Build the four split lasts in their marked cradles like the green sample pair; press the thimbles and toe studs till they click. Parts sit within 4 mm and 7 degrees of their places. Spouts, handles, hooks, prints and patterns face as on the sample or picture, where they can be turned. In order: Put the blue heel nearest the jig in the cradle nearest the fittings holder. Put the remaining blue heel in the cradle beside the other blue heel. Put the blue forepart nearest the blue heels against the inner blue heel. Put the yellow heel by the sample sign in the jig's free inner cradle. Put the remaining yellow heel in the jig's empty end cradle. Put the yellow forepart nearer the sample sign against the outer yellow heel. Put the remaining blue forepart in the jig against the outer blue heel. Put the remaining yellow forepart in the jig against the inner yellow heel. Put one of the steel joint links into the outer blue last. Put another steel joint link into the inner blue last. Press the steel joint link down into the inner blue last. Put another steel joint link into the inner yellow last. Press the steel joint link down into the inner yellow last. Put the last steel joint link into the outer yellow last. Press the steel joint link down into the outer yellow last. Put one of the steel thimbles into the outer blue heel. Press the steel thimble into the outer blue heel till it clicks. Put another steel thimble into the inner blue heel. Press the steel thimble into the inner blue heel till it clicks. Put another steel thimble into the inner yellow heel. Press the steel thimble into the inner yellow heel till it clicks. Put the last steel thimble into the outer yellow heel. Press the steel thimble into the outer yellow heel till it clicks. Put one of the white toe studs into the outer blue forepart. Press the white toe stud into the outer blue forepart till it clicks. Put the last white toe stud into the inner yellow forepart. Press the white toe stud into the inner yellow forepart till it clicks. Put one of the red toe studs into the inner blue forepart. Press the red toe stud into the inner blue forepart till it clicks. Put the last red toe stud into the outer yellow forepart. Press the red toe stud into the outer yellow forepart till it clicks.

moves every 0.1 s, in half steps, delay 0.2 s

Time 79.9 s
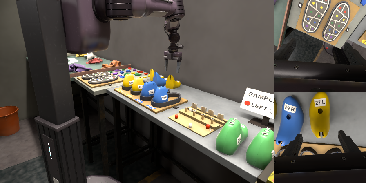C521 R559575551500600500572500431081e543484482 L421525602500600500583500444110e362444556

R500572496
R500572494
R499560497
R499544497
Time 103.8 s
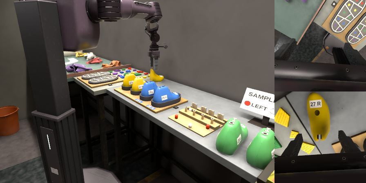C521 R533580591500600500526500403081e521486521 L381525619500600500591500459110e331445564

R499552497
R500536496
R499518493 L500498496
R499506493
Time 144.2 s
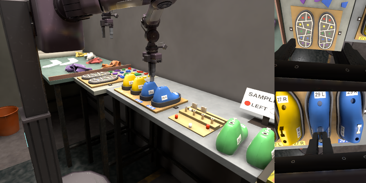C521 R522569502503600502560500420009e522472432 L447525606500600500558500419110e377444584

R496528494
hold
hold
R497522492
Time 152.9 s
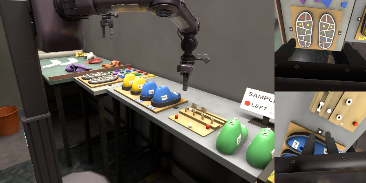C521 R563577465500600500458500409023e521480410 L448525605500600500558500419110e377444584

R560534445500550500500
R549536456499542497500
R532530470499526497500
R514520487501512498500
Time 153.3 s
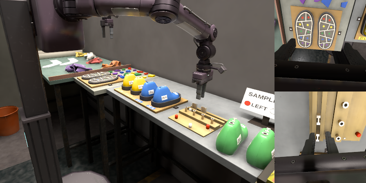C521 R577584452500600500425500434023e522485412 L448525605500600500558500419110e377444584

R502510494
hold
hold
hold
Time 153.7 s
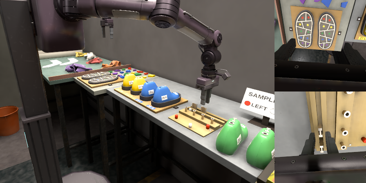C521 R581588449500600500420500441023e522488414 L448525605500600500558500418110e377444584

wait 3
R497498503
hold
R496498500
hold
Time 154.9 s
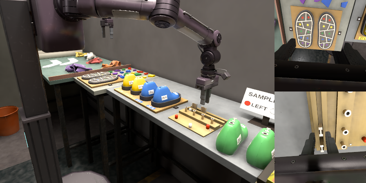C521 R581589450501600500420501440023e522488415 L448525605500600500558500419110e377444584

R496520498
R496514498
R496506498
hold
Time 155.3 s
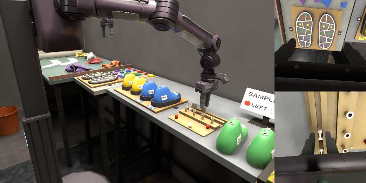C521 R581593450500600500420499440023e522491417 L448525605500600500558500419110e377444584

hold
R496498498500500500477
hold
hold
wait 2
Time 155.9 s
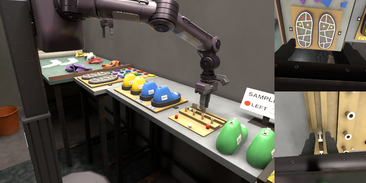C521 R581594450500600500420499440023e522492417 L448525605500600500558500419110e377444584

hold
hold
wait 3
R496486500
R492470503500498500500e503480499
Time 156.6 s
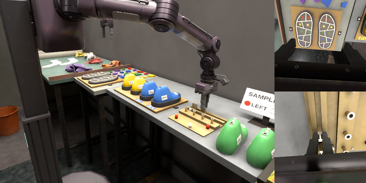C521 R580594450499600500420499440009e522492417 L448525605500600500558500419110e377444584

R483446515500492500500
R472426525500486500500
R463416532500480500500
R456414538500474500500
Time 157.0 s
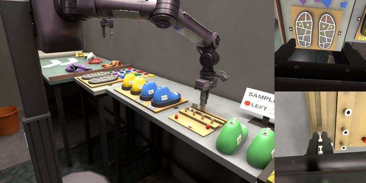C521 R579588451500600500421500438009e522487414 L448525605500600500558500419110e377444584

R450416546500470500500e498454495
R446424551500468500500e500452511
R439442561499464502500e500454520
R431460566499460502500e502464527
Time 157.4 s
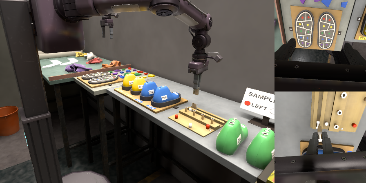C521 R570570460500600500434500425009e521477409 L448525605500600500558500419110e377444584

R427480571500458500500e503476534
R424494572500456500500e505488539
R423500574500454500500e506492548
R425502575502454501500e505494554
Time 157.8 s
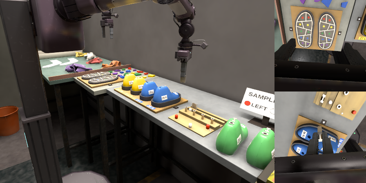C521 R556561474500600500459500409009e521469413 L448525606500600500558500419110e377444584

R425502575502454501500
R423504574500456500500
R424506572500456500500
R426506573502454501500
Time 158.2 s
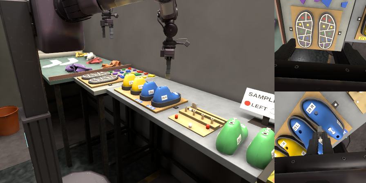C521 R540561491500600500493500400009e522468423 L448525606500600500558500418110e377444584

R426508573502454501500
R427508571500456500500e486498583
R431506566500458500500e482494577
R437506560502462501500
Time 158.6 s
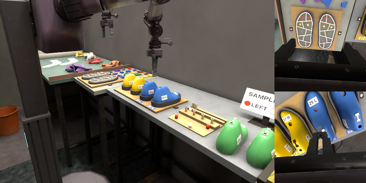C521 R523563507500600500528500404009e521468438 L447525606500600500558500419110e377444584

R454506541502474501500
R473502523500484500500
R488500508
hold
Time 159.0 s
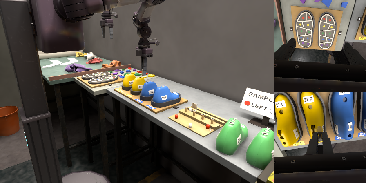C521 R510565521500600500553500415009e518467452 L447525606500600500558500419110e377444584

hold
R500498496
hold
hold
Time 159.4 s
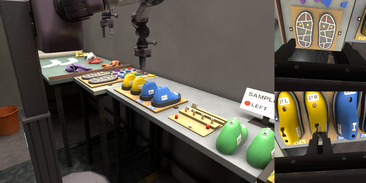C521 R509565522500600500555500417009e517467454 L448525606500600500558500418110e377444584

R500498496
R500498494
hold
hold
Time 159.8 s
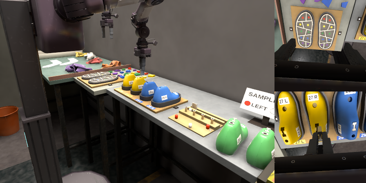C521 R509565522500600500555500417009e517467454 L447525606500600500558500419110e377444584

hold
hold
R499500497
R496502500500498500500
R495502502
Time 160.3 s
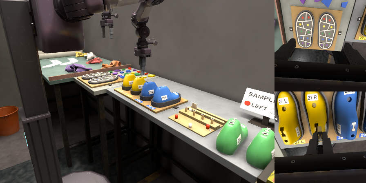C521 R509565522500600500555500417009e517467453 L447525606500600500558500418110e377444584

R492502503500498500500
R492504503500498500500
R495506502498498499500
R497506501
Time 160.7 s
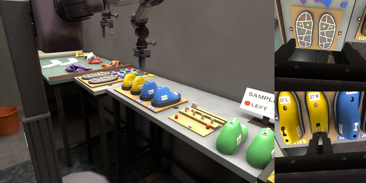C521 R508566523500600500557500418009e517468455 L447525606500600500558500419110e377444584

R498508499
R499508497
R500510496
R500510496
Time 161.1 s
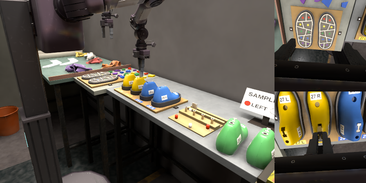C521 R507568524500600498557498418009e516469457 L447525606500600500558500419110e377444584

R500512496
R500516496
R499518497 L501500498
R499522497
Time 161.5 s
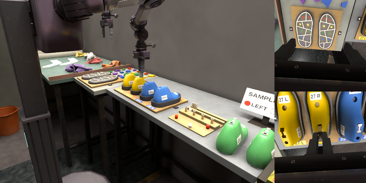C521 R507569524501600499557499418009e516470457 L447525605500600500558500419110e377444584

R500524496
R500524496
R500524496
R500526496
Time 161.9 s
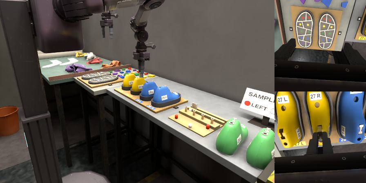C521 R507571524500600499557499418009e516471458 L447525606500600500558500419110e377444584

R500526496
R500526496
R500524496
hold
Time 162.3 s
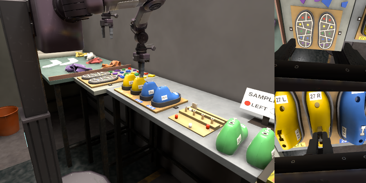C521 R507573524500600498557499418009e516472458 L447525606500600500558500419110e377444584

R500516496
hold
hold
R501500498
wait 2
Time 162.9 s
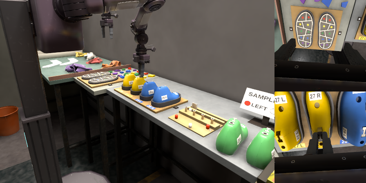C521 R507575524500600499557499418009e516473458 L447525606500600500558500419110e377444584

hold
R499498497500500500500
hold
R499498497
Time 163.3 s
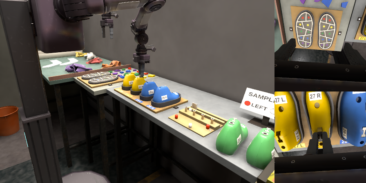C521 R507575524500600498557499418009e516473458 L447525606500600500558500418110e377444584

hold
R499498497500500500510
hold
hold
hold
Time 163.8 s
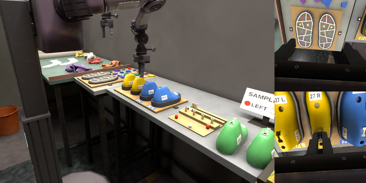C521 R507574524500600498557498418009e516473458 L447525606500600500558500419110e377444584

hold
R500496496
R499490493503498499500
R502486490
R509486484502500501500
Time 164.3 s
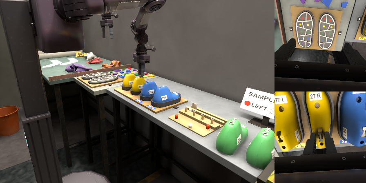C521 R507574524500600498557498418019e516473458 L447525606500600500558500419110e377444584

R510496482
R508510486502500501500
R504522491
R500526494
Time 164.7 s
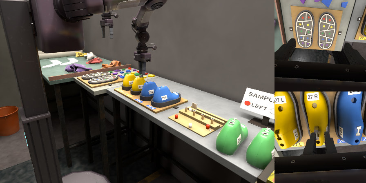C521 R509572522500600500558500418019e517471455 L447525606500600500558500419110e377444584

R500534494
R500538494
R500532494
R500522494
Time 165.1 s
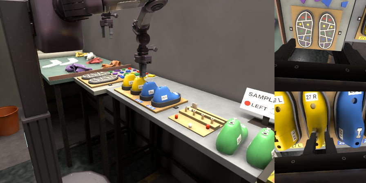C521 R509575521500600501558501418019e518473454 L447525605500600500558500419110e377444584

hold
hold
R500516494
R500506494
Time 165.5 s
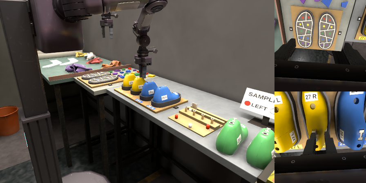C521 R509577521499600501558501418019e518474454 L447525605500600500558500419110e377444584

R503494493499502497500
R511484485499508497500
R519478475500516500500
R535478458500528500500
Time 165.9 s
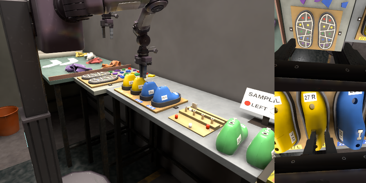C521 R510576521500600500557500418019e518474454 L448526606500600500558500419110e377444584

R555480443500540500504
R568486431500546500500
R572492426500550500500e511498437
R574498427500552500500e508500440
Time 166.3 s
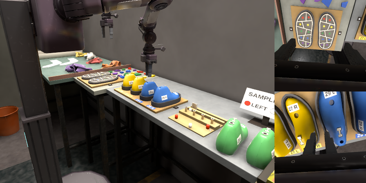C521 R520572511500600500535500406019e521472445 L447525606500600500558500418110e377444584

R573500429500552500500
R572502428498552499500
R571504426498552499500
R572504426500552500500
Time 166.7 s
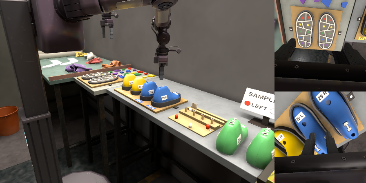C521 R536571496500600500496500400023e523473430 L448525606500600500558500419110e377444584

R572504426501552498500
R572510428501552498500e497508471
R571516430500552500500
R569528434500550500500
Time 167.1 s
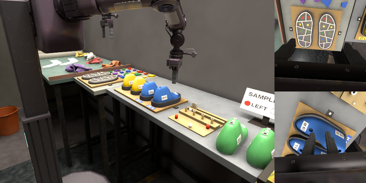C521 R552573480500600500458500409023e522475418 L448525606500600500558500419110e377444584

R562540435498546499500
R555548443498540499500
R545548454501534498500
R528540470501522498500
